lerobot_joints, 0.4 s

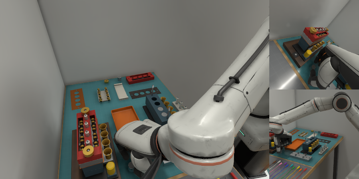R joints -32 36 79 -64 85 83, 680 225 15, 0 0 -100, 49 -87 0, 16, tips 24 40 155, 24 93 157, 9 62 105, -14 58 94, -31 55 85. Torso joints 415. Base. Camera 713 451 462, -13 -80 -59, -99 15 1
{"j1.pos": -31.7, "j2.pos": 36.0, "j3.pos": 79.1, "j4.pos": -63.9, "j5.pos": 84.8, "j6.pos": 82.9, "grip.pos": 12, "thumb_x.pos": 24.1, "thumb_y.pos": 40.0, "thumb_z.pos": 154.7, "index_x.pos": 24.4, "index_y.pos": 93.3, "index_z.pos": 156.6, "middle_x.pos": 9.0, "middle_y.pos": 61.8, "middle_z.pos": 105.4, "ring_x.pos": -14.3, "ring_y.pos": 57.5, "ring_z.pos": 94.0, "little_x.pos": -30.6, "little_y.pos": 55.3, "little_z.pos": 84.8, "t1.pos": 414.8, "forward.pos": 0.0, "left.pos": 0.0, "turn_left.pos": 0.0}

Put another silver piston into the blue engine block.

{"j1.pos": -31.7, "j2.pos": 36.0, "j3.pos": 79.3, "j4.pos": -63.9, "j5.pos": 84.6, "j6.pos": 83.2, "grip.pos": 10, "thumb_x.pos": 24.1, "thumb_y.pos": 42.0, "thumb_z.pos": 154.7, "index_x.pos": 24.4, "index_y.pos": 90.3, "index_z.pos": 156.6, "middle_x.pos": 8.9, "middle_y.pos": 61.9, "middle_z.pos": 105.7, "ring_x.pos": -14.4, "ring_y.pos": 57.5, "ring_z.pos": 94.0, "little_x.pos": -30.2, "little_y.pos": 55.3, "little_z.pos": 84.9, "t1.pos": 414.8, "forward.pos": -0.2, "left.pos": 0.0, "turn_left.pos": 0.0}
